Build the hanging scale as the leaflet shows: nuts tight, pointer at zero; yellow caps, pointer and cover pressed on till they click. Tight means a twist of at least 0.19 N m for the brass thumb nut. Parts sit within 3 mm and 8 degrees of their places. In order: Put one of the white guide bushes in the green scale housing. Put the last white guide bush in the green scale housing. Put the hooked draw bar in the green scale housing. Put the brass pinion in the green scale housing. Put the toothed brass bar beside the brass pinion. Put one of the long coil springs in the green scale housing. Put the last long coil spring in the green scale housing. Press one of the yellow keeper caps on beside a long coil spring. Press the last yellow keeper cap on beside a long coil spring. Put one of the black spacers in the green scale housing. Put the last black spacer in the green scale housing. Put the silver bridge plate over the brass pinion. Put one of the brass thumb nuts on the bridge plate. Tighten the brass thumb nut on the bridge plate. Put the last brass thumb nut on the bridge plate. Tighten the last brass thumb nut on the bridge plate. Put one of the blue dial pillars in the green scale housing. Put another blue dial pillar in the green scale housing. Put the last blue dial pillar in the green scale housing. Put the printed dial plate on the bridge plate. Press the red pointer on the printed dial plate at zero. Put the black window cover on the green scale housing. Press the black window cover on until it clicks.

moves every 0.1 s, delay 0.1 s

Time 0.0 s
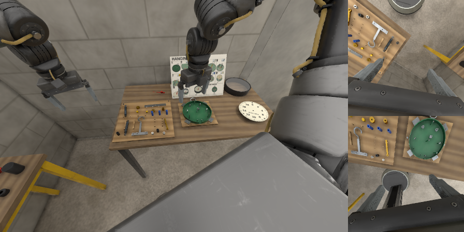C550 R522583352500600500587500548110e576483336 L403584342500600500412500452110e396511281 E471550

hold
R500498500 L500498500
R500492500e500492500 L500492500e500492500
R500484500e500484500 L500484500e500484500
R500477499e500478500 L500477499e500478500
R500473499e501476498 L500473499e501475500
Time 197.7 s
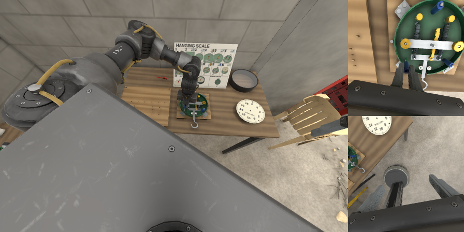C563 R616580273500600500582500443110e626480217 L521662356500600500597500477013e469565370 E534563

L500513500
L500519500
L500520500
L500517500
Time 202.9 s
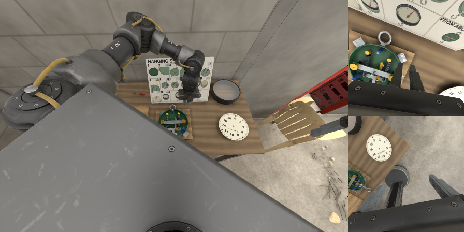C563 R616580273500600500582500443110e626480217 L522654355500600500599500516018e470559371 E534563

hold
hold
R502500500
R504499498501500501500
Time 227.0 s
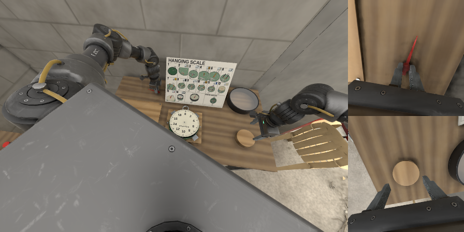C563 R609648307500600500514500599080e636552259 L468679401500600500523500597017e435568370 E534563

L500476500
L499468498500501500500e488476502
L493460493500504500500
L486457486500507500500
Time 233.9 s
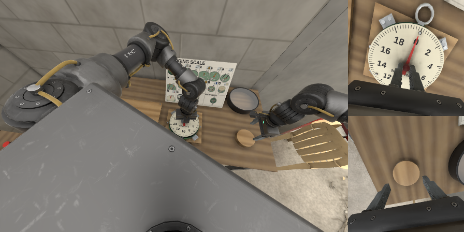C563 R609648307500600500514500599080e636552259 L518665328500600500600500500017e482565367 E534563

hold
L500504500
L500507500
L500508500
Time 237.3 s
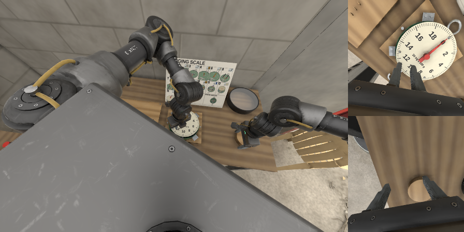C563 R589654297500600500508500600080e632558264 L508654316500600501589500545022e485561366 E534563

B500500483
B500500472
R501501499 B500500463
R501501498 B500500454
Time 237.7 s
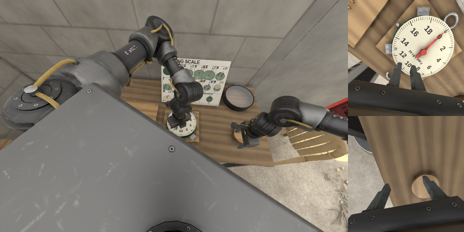C563 R589654297500600500508500600080e632558265 L508654316500600501589500545022e483561366 E534563

L501500499 B500500448
L501500499 B500500441
B500500435
B500500427
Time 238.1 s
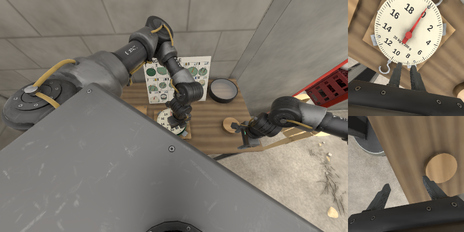C563 R589654297500600500508500600080e631558267 L508654316500600501589500545022e482561366 E534563

R501500499 B500500425
B500500421
B500500418
R500499499 B500500417
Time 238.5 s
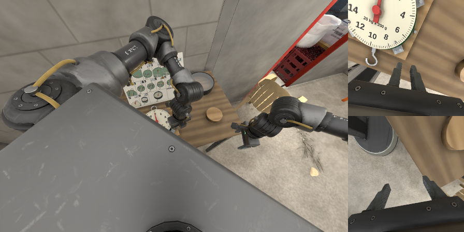C563 R589654297500600500508500600080e631558268 L508654316500600501589500545022e481561366 E534563

B500500418
B500500418
B500500420
B500500422
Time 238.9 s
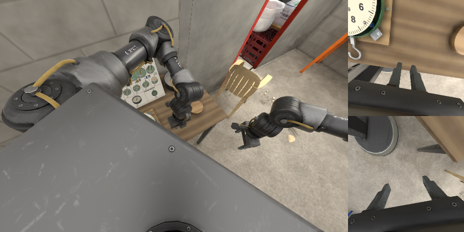C563 R589654296500600500508500600080e631558267 L508654316500600501589500545022e481561366 E534563

B500500428
B500500434
B500500440
R499500501 B500500446
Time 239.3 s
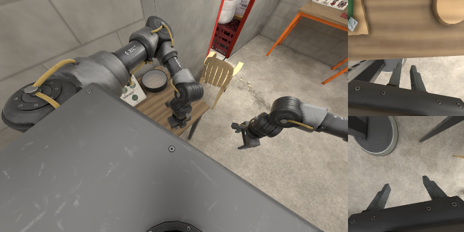C563 R589654297500600500508500600080e631558266 L508654316500600501589500545022e482561366 E534563

B500500454
B500500462
R499500500 B500500472
B500500480
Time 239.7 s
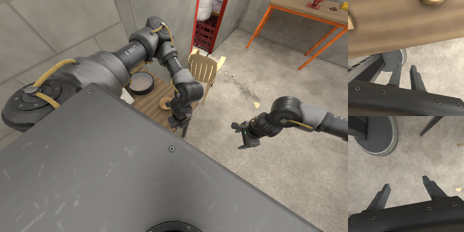C563 R589654297500600500508500600080e631558265 L508654316500600501589500545022e484561366 E534563

B500500490
R498499501 L498500501 B502500500
B505500511
L499500501 B510500522
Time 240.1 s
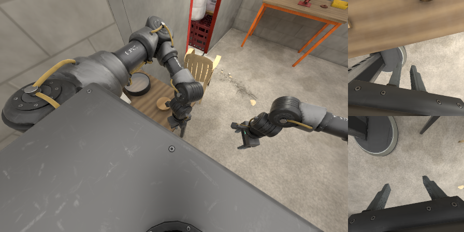C563 R589654297500600501508499600080e632559263 L508654317500600501589500545022e486561367 E534563

R500501502 B516500532
L500500502499499500500 B522501542
R500501503 L500501502 B526501551
B530502558
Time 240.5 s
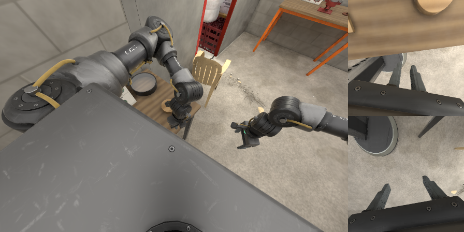C563 R588654297500600501508499600080e631559260 L508654317500600500589500546022e487561366 E534563

B534502564
B537502570
L499500500 B540503575
L499500501 B541503578
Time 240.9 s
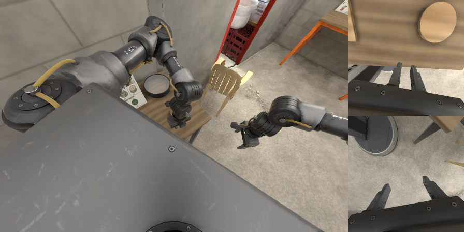C563 R588654297500600500508500600080e631558259 L508654316500600500589500546022e487561366 E534563

R499500501 B542503581
B543503581
R498499500500499500500 B542503580
B541503578
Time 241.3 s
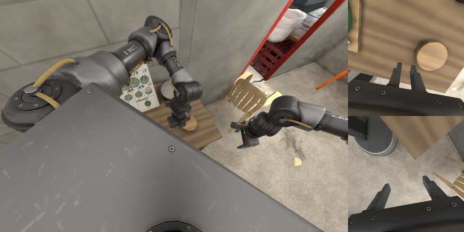C563 R588654297500600500508500600080e631558258 L507654316500600500589500546022e487561365 E534563

B539503575
B537503571
R500500500 B533503563
B529502555
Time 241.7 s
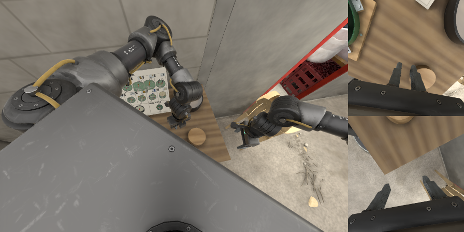C563 R588654297500600500508500600080e631558259 L507654316500600500589500546022e486561365 E534563

B525502546
B520501537
R500499497 L501499498 B516501530
R500500498500501500500 B510501519
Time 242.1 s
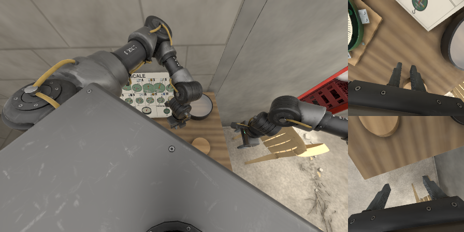C563 R588654297500600500508500600080e631558262 L507654316500600500589500546022e485561366 E534563

B505501510
R500499498 B501501509
L500499498 B500501521
B499501539
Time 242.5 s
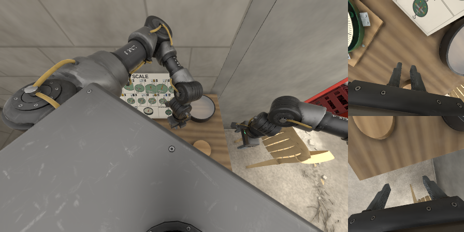C563 R589654297500600500508500600080e632559263 L508654316500600500589500546022e485561367 E534563

R498500502 L498500501 B499501554
B500501565
B500501569
R499500501 B500501568
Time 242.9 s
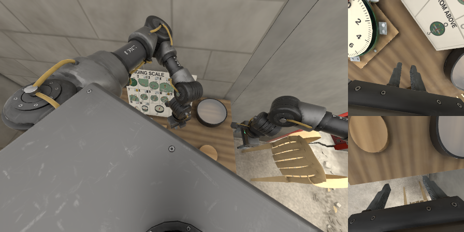C563 R589654297500600500508500600080e633559260 L508654316500600500589500546022e488561367 E534563

B500501565
B500501557
B499501543
R501500499 B499501528
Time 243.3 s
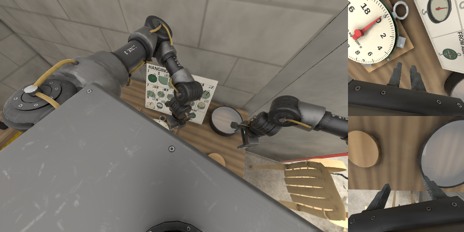C563 R589654297500600500508500600080e632559262 L508654316500600500589500546022e487561367 E534563

hold
L502500499
R502500498
hold
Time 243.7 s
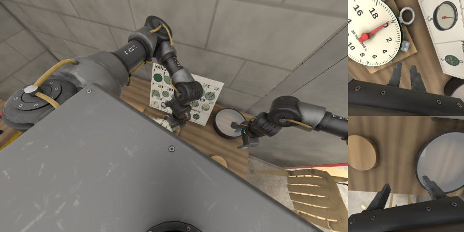C563 R589654297500600500508500600080e632559264 L508654316500600500589500546022e484561367 E534563

hold
hold
R502500504 L507501500500494500540 B500500500
R507501507500499500500 L517502500500488500540
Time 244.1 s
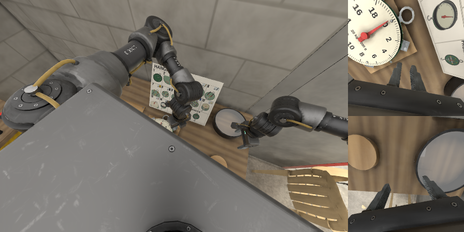C563 R589654297500600500508500600080e632559263 L508654316500600500589500546022e485561367 E534563

R509502509500498500500 L524503500500483500540
R510503511500498500500 L525503501500482500540
R512503515500498500500 L525503501500481500540
R514503518500497500500 L525503501500481500500
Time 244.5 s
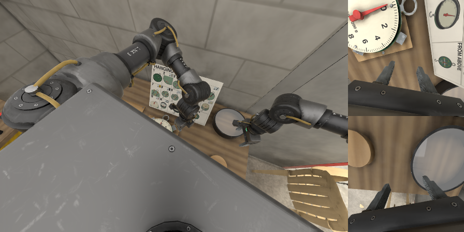C563 R592655301500600500506500600080e631559264 L517655317500600500575500566062e489561365 E534563

R516504519500497500500 L525503501500481500500
R517504520501497500500 L525503501500481499500
R518504519501497500500 L525503501500481499500
R518504520500497500500 L525504501500481500500
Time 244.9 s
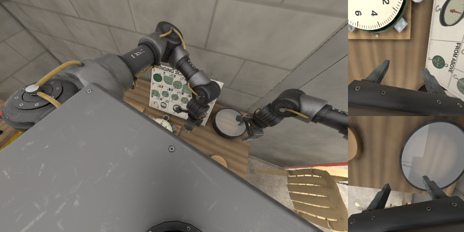C563 R599656309500600500502500600080e630559265 L527657317500600500555500583080e494562362 E534563

R517504521500497500500 L525503501500481500500
R516504521500497500500 L525503501500481500500e515501491
R517504520500497499500 L525503501500481500500
R518504520501497499500 L525503501501481500500
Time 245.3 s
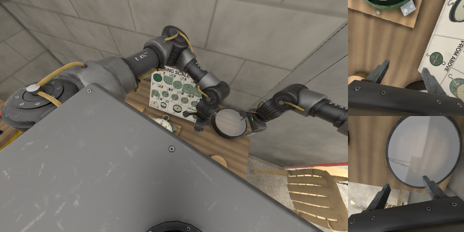C563 R606658317499600500498500600080e628559268 L538658317500600499531501595080e500564358 E534563

R518504521501497500500 L525503501501481499500
R517504521500497500500 L525503500500481499500e515499489
R516504521500497500500 L525503500500481499500e518494488
R516505520500497499500 L525503502500481500500e518495487
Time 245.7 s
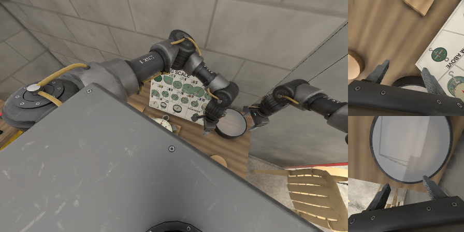C563 R613660326499600500493500600080e623560273 L548659318500600500504500600080e505565354 E534563

R515506517 L525504501500481500500
R513506515501498499500 L525503501500482500500
R511507512501498500500 L525504501500482499500
R508507510500498500500 L524505501500481499500
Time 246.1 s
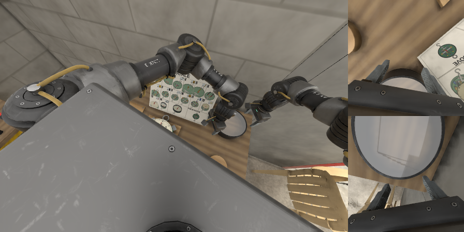C563 R619663332500600500490500599080e616562278 L558661318500600500478500598080e512565349 E534563

R505507506 L523508500500482500500
R502505504 L520510501501485500500
R501504501 L513510500501491500500
R500504500 L505508499
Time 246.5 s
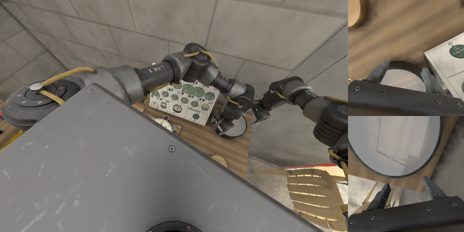C563 R621665335500600500489500599080e611566281 L567664318499600500456500590080e518569342 E534563

L500505500
hold
hold
hold
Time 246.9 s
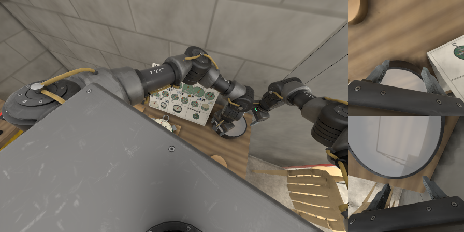C563 R621666335500600500489500599080e611566282 L567666319500600500455500589080e518570341 E534563

hold
R500509500 L502508499
R499518500 L502517499
R497523499 L501523499
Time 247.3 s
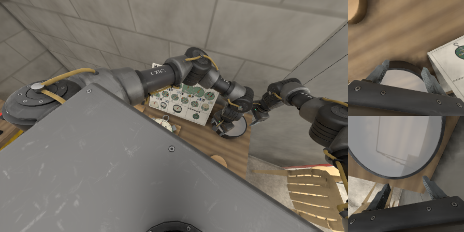C563 R621668335500600500489500599080e610567282 L568668318499600500455499589080e518571341 E534563

R498519500 L502520500
R497512500 L503513500
R495505499 L505504501500500499500
R494500498 L506500501
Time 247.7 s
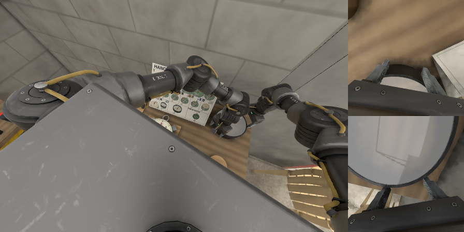C563 R620675334500600500489500599080e605574283 L569675318499600500455500589080e519576337 E534563

R495499498 L506499501
R495499499 L504500501
hold
R495500500500500501500
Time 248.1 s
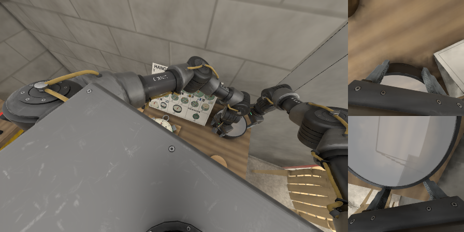C563 R619675334501600500488500599080e607573282 L570675319500600500455500589080e520576336 E534563

hold
R495500500
R495496500 L504495501
R495488500 L504488501e502489503
R495477500 L504476501
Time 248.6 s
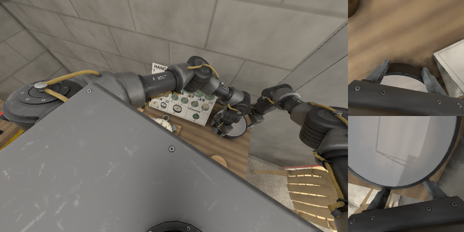C563 R619674334501600500488500599080e607573282 L570674319500600500455500589080e520576336 E534563

R494466499 L503465500
R491460494500502501500e525468490 L500459497500501499500
R487459484500504501500e532466482 L494458492500503499500
R481467472500508502500e535474476 L486466485500507500500
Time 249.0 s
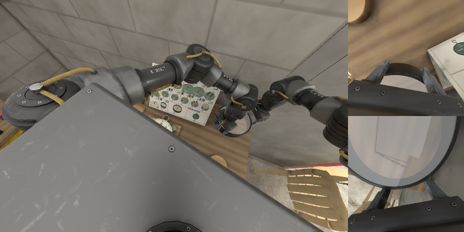C563 R618661333502600501489499599080e615563279 L569661318500600500456500590080e519568340 E534563

R475480459499511502500e534485470 L480478477500510500500e495485509
R470492452499512502500 L475490473500511499500e498485506
R467497450500513502500 L472496472500512499500e499488504
R463499452500514502500 L469498475500513500500e497495504
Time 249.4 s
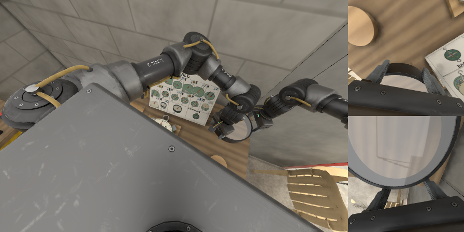C563 R610653317501600501503499600080e628556268 L559654309500600500469500595080e517561345 E534563

R460500456499514502500 L467499479500513500500e495500505
R456499462499514502500 L464499485500513499500e492500508
R453499468499514501500e496503504 L462498490500513499500e491497510
R450499474499514501500e489499515 L461498496500514500500e491489511
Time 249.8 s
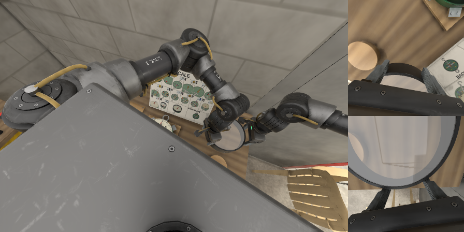C563 R596653300501600501521499598080e634558261 L544654302500600500487500599080e515560347 E534563

R448499479500514502500e483501521 L459498501500514500500e489488512
R444499485500514502500e475500529 L457499506500514500500e483493516
R443499490500513502500e467498535 L456499510500513499500e476497520
R445498495499513501500e465500535 L458499513500512499500
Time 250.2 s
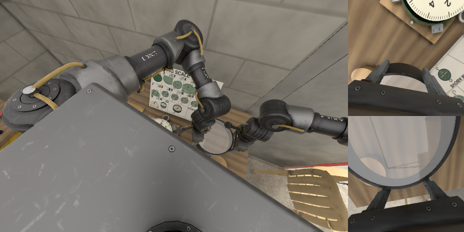C563 R577654292501600501540499592080e627559269 L526654303499600500506500600081e509558353 E534563

R447499497499512501500e462503533 L460499513499512499500
R455499498500510501500e465497529 L467499511500510500500
R466499499501507501500e471493523 L477499507500507500500
R478499500501504501500e481496514 L488498503500504500500
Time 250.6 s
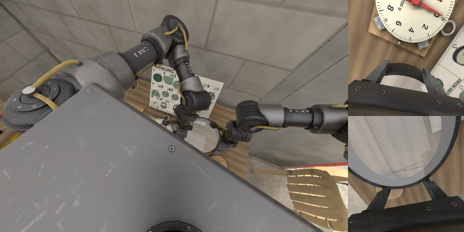C563 R560654290501600500553499585080e614558281 L512654308500600500520500598081e499558360 E534563

R488499500500502502500e491498506 L496498500
R494499501e496499502 L502498499500501499500
Re499501500
hold
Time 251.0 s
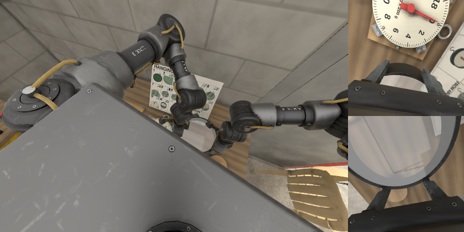C563 R556654290501600500555500584080e609557285 L508654309499600500522500597081e495558362 E534563

hold
hold
L503499498 B500500501
B499500504
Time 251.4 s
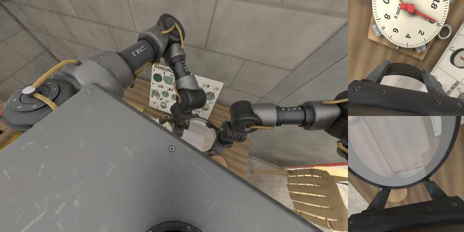C563 R556654290501600500555500584080e609557285 L508654309499600500522500597081e495558362 E534563

B499500507
B498500510
B498500512
B497500514
